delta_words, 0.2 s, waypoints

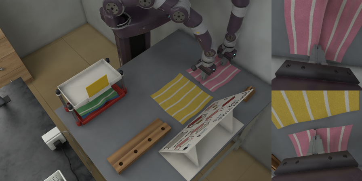R 314 1098 898, 1 100 0, -62 0 79, 3. L 447 1098 1001, 0 100 0, -63 0 78, 3. Base. Camera 1122, -6 80 60, 100 8 0

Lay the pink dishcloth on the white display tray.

R left 1 up 31 away 1 tipaway 0 open 3 L up 31 tipaway 0 close 3 B500500500
